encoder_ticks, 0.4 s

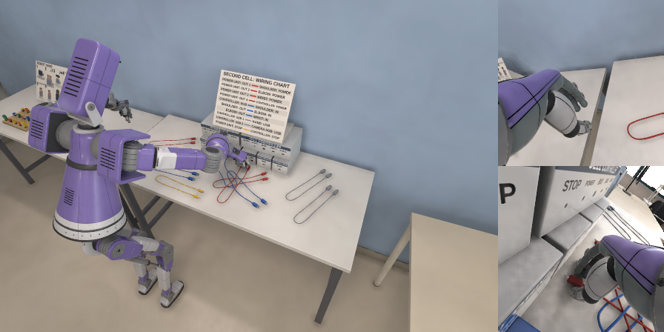R joints 81 44 -82 75 35 -84 124, 557 -370 17, 11 -1 -99, 16 -99 2, 25, tips 15 26 124, 24 67 125, 6 66 125, -10 40 66. L joints 75 71 -58 126 41 -89 91, 469 310 196, 7 -7 -99, -78 -62 -2, 25, tips 15 -27 124, 24 -67 125, 7 -67 125, -10 -41 66. Torso joints 467. Base. Camera -440 -948 1113, 64 34 -69, 44 -90 -3
2965,2549,1110,2899,2443,1089,3456,25,15,26,124,24,67,125,6,66,125,-10,40,66,2902,2852,1387,3485,2515,1034,3085,25,15,-27,124,24,-67,125,7,-67,125,-10,-41,66,467,0,0,2048

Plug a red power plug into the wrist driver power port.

2962,2548,1110,2897,2440,1093,3460,22,15,29,124,24,65,125,6,64,125,-10,40,66,2903,2851,1387,3484,2515,1034,3085,25,15,-27,124,24,-67,125,7,-67,125,-10,-41,66,466,0,0,2048
